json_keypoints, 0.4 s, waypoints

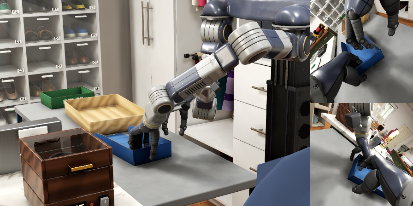R 426 28 945, 22 2 -98, 97 6 22, 62, tips 15 2 124, 21 66 125, 4 92 126, -12 93 121, -28 92 108. L 522 57 889, 0 0 -100, -3 100 0, 22, tips 15 -29 124, 22 -67 125, 4 -66 125, -13 -66 122, -27 -68 109. Base. Camera 1221 1448 1466, -45 -86 -25, -88 47 -2
{"right": {"points": [399.9, 25.9, 1061.8, 386.2, 25.7, 935.8, 466.1, 31.0, 953.8], "thumb": [15.3, 1.9, 124.5], "index": [20.6, 66.1, 124.5], "middle": [3.8, 91.8, 125.6], "ring": [-12.2, 92.5, 121.5], "little": [-27.5, 92.3, 108.1]}, "left": {"points": [522.3, 56.7, 1009.2, 521.2, 77.9, 889.3, 522.3, 35.9, 889.2], "thumb": [15.1, -29.3, 124.2], "index": [21.7, -66.8, 125.1], "middle": [3.8, -65.8, 125.0], "ring": [-12.8, -65.7, 121.9], "little": [-27.1, -68.1, 108.9]}, "base": [0.0, 0.0, 0.000]}

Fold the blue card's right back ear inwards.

{"right": {"points": [409.9, 56.6, 1079.0, 401.8, 60.5, 951.4, 483.0, 83.5, 977.6], "thumb": [15.3, 5.8, 124.5], "index": [20.6, 88.1, 125.5], "middle": [3.8, 87.9, 125.6], "ring": [-12.2, 89.5, 121.5], "little": [-27.5, 91.3, 108.1]}, "left": {"points": [511.3, 119.3, 1008.8, 510.1, 148.1, 888.8, 511.5, 90.8, 888.7], "thumb": [15.0, -20.4, 124.0], "index": [20.9, -73.9, 125.2], "middle": [3.8, -74.1, 125.0], "ring": [-12.8, -74.4, 121.9], "little": [-27.1, -76.6, 109.0]}, "base": [0.0, -0.1, 0.000]}
